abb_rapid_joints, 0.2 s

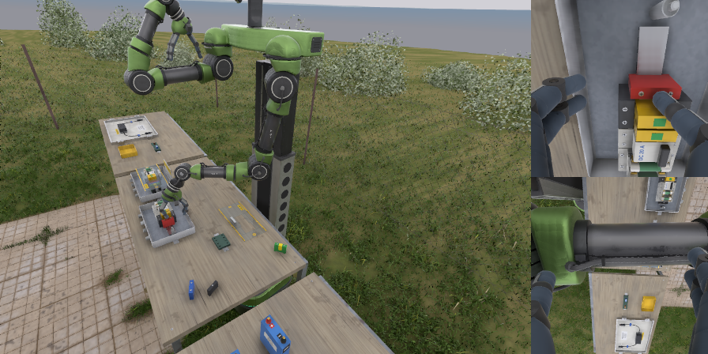R joints 5 79 133 3 108 -3, 241 -241 1631, 0 0 -100, 100 0 0, 126, tips 0 -75 146, 12 74 147, -12 74 147. L joints -37 5 86 -18 -56 -151, 482 -49 956, -1 0 -100, 97 -23 -1, 66, tips 0 43 145, 12 -41 146, -12 -41 147. Torso joints 836. Base. Camera 814 943 1800, -58 -62 -54, -75 66 4
T_ROB_R: MoveAbsJ [4.8,79.0,132.6,3.3,108.4,-2.6], vmax, fine, tool0;
T_ROB_R: g_MoveTo 126.1;
T_ROB_R: Set_thumb [0.0,-74.8,145.6];
T_ROB_R: Set_index [11.5,73.6,146.7];
T_ROB_R: Set_middle [-11.5,73.6,146.7];
T_ROB_L: MoveAbsJ [-37.3,5.4,86.4,-18.2,-55.9,-150.9], vmax, fine, tool0;
T_ROB_L: g_MoveTo 66.1;
T_ROB_L: Set_thumb [0.0,42.6,145.4];
T_ROB_L: Set_index [11.5,-40.5,146.2];
T_ROB_L: Set_middle [-11.5,-40.8,147.0];
Set_torso [835.9];
Set_base [0.0,0.0,0.0];

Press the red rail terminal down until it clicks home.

T_ROB_R: MoveAbsJ [4.8,79.0,132.7,3.3,108.4,-2.6], vmax, fine, tool0;
T_ROB_L: MoveAbsJ [-37.5,5.1,86.2,-18.8,-55.1,-150.4], vmax, fine, tool0;
T_ROB_L: g_MoveTo 66.3;
T_ROB_L: Set_thumb [0.0,42.3,145.4];
T_ROB_L: Set_index [11.5,-40.2,146.3];
T_ROB_L: Set_middle [-11.5,-40.9,147.0];
